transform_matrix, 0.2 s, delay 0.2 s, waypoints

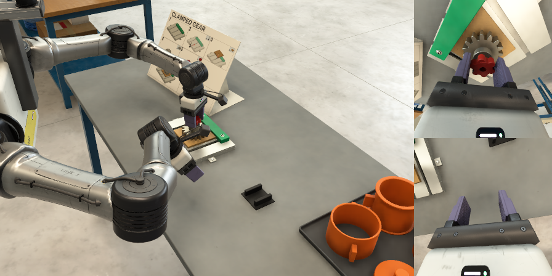R 499 -131 141, 52 12 -85, 22 -98 0, 58. L 573 171 88, 0 0 -100, -65 -76 0, 46. Base. Camera 329 -1018 936, 19 77 -61, 97 -23 0
right matrix: 0.826 0.222 0.519 0.499 0.189 -0.975 0.116 -0.131 0.532 0.002 -0.847 0.141; gripper: 0.058
left matrix: 0.760 -0.650 0.003 0.573 -0.650 -0.760 -0.004 0.171 0.005 0.001 -1.000 0.088; gripper: 0.046
base: 0.000 0.000 0.000

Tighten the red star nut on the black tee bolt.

right matrix: 0.824 0.230 0.518 0.499 0.197 -0.973 0.120 -0.131 0.531 0.003 -0.847 0.140
left matrix: 0.759 -0.651 0.002 0.573 -0.651 -0.759 -0.004 0.171 0.004 0.002 -1.000 0.091; gripper: 0.058
